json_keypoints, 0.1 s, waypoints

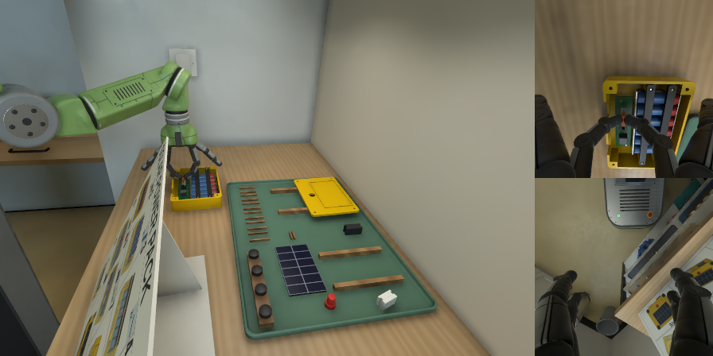R 377 -91 962, 0 0 -100, 0 100 0, 126, tips 18 -74 147, 18 74 147, -18 74 147, -18 -74 147. L 101 508 840, 0 0 -100, 62 78 0, 126, tips 18 103 128, 18 -104 128, -18 -8 144, -18 8 144. Base. Camera 726 86 1237, -53 69 -49, 78 63 5
{"right": {"points": [377.2, -91.1, 1082.2, 377.1, -164.2, 962.2, 377.1, -18.1, 962.2], "thumb": [18.4, -73.8, 146.7], "index": [18.4, 73.6, 146.7], "middle": [-18.4, 73.6, 146.7], "ring": [-18.4, -73.6, 146.7]}, "left": {"points": [100.5, 508.6, 959.5, 145.9, 565.6, 839.4, 55.3, 451.0, 839.7], "thumb": [18.5, 103.3, 128.1], "index": [18.4, -103.7, 128.2], "middle": [-18.4, -8.3, 144.5], "ring": [-18.4, 7.9, 144.1]}, "base": [0.0, 0.0, 0.000]}

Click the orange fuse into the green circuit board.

{"right": {"points": [377.1, -90.8, 1082.3, 377.0, -163.8, 962.2, 377.1, -17.7, 962.3]}, "left": {"points": [93.4, 514.1, 957.3, 144.7, 566.1, 837.5, 54.5, 451.9, 837.7], "thumb": [18.5, 103.3, 128.2], "index": [18.4, -103.7, 128.3], "middle": [-18.4, 10.4, 134.8], "ring": [-18.4, -10.5, 134.6]}, "base": [0.3, 0.1, 0.000]}
